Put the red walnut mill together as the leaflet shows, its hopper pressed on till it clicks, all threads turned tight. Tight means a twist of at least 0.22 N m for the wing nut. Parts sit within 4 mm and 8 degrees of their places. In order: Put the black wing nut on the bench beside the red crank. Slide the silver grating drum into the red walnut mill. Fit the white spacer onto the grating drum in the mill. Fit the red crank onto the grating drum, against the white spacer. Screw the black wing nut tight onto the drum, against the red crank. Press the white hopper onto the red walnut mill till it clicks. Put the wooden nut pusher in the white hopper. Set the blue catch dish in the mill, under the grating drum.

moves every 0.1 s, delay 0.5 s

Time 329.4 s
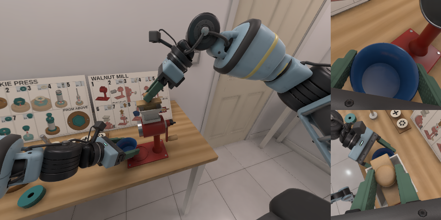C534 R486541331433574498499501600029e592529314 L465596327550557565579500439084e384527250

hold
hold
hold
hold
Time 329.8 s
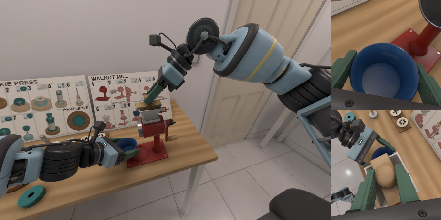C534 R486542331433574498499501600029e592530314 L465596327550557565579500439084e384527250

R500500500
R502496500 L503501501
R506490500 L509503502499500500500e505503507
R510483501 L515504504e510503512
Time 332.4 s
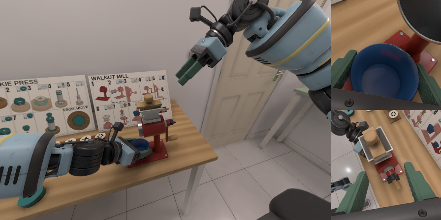C534 R512528338433574499499501600055e606529307 L476601331551559563578499438084e392531259

L503501498
L504501500
L504501501
L503501502
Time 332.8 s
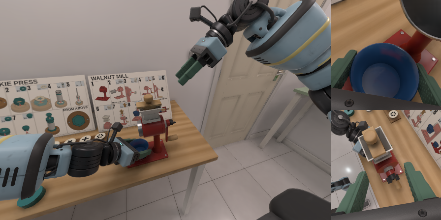C534 R512528338433574499499501600055e605529307 L476601330551559563578499438084e391532258

L502503502
L500504501
hold
L500505501
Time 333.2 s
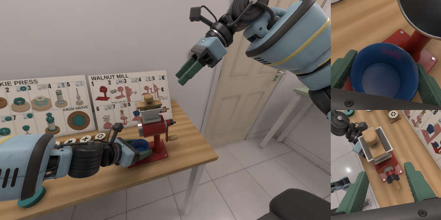C534 R512528338433574499499501600055e606529307 L476601330550559563578499438084e392532258

hold
hold
L500502500499500500520
L500500500
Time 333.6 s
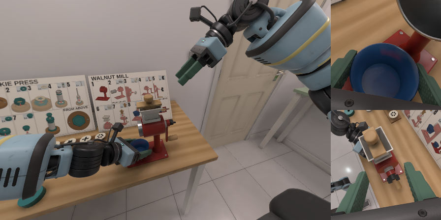C534 R512528338433574499499501600055e605529307 L476601330551559563578499438084e392532259

hold
hold
hold
hold
hold
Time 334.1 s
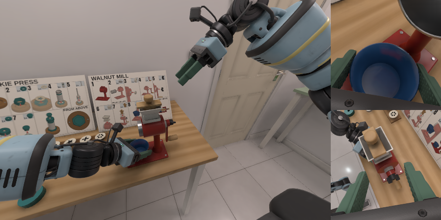C534 R512528338433574499499501600055e606529307 L476602330551559563578499438094e391533258

L496495495
L492490489
L487485484
L484484481
L481481479
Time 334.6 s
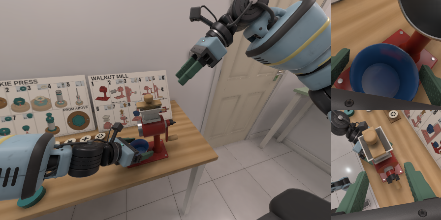C534 R512528338433574499499501600055e606529307 L476601330551559563578499438104e392532258

L478480477
L475479476
L473480475
L476482478e487482465
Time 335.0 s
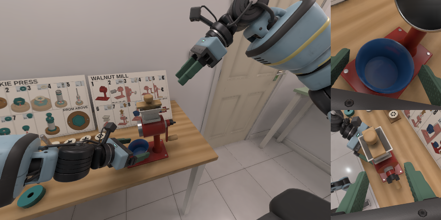C534 R512528338433574498499501600055e605529307 L471595324551559563578499438104e387526252

L482485483e490488471
L490492491e495493484
L497498497e499497495
hold
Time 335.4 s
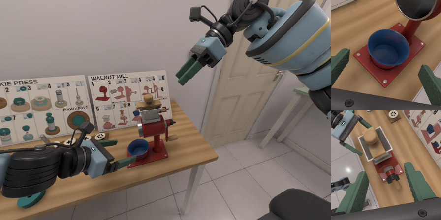C534 R512528338433574498499501600055e606529307 L462588315551559563578499438104e381520241

hold
hold
hold
hold
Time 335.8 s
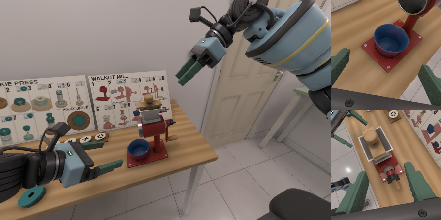C534 R512529338433574499499501600055e606529307 L456583309551559563578499438104e376514229

hold
hold
hold
hold
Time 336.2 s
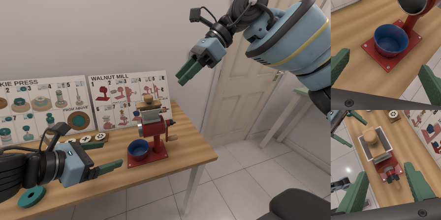C534 R512529338433574499499501600055e606529307 L456583309551559563578499438104e377514229

hold
hold
hold
hold
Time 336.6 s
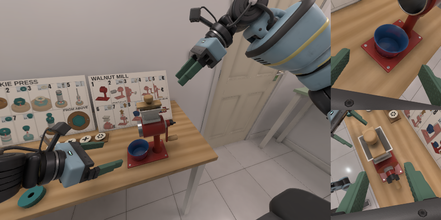C534 R512529338433574499499501600055e606529307 L456583309551559563578499438104e377514229

done
